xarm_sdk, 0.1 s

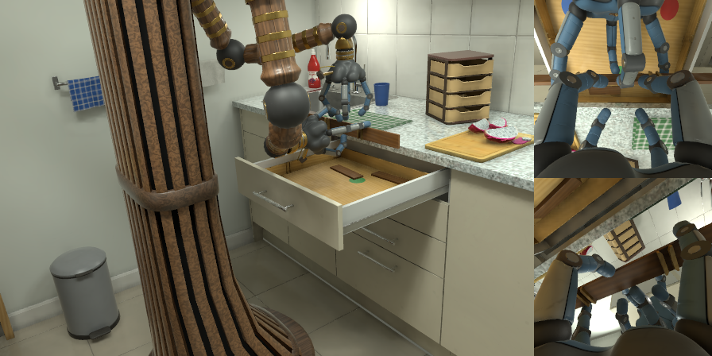R 540 -1 985, 100 1 0, 0 26 96, 43, tips 0 -32 163, 116 -1 177, 0 31 162, -116 0 177. L 564 10 1035, 0 0 -100, -72 69 0, 79, tips 0 50 179, 49 0 179, 0 -49 179, -49 0 179. Base. Camera -485 -1205 1413, 47 81 -35, 85 -53 -8
right.set_servo_cartesian([540.4, -0.9, 984.7, 90.2, 15.3, 90.7])
right.set_gripper_position(187)
right.move_thumb(0.0, -31.8, 163.1)
right.move_index(116.0, -1.1, 176.5)
right.move_middle(0.2, 30.7, 162.3)
right.move_ring(-115.5, 0.0, 176.9)
left.set_servo_cartesian([563.8, 9.6, 1035.0, -179.7, 0.0, -134.0])
left.set_gripper_position(345)
left.move_thumb(0.0, 49.8, 178.5)
left.move_index(49.1, 0.0, 178.6)
left.move_middle(0.1, -49.1, 178.6)
left.move_ring(-49.1, 0.0, 178.6)
base.move(0.0, 0.0, 0.0)

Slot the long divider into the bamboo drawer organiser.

right.set_servo_cartesian([540.5, -0.9, 984.8, 90.2, 15.3, 90.7])
right.set_gripper_position(122)
right.move_thumb(0.0, -28.0, 161.2)
right.move_index(115.2, -0.5, 177.4)
right.move_middle(2.0, 25.3, 159.6)
right.move_ring(-115.1, -0.3, 177.1)
left.set_servo_cartesian([551.8, 9.5, 1031.3, -179.9, 0.0, -134.1])
left.set_gripper_position(348)
left.move_thumb(0.0, 50.1, 178.6)
left.move_index(49.4, 0.0, 178.7)
left.move_middle(0.0, -49.5, 178.7)
left.move_ring(-49.4, 0.0, 178.7)
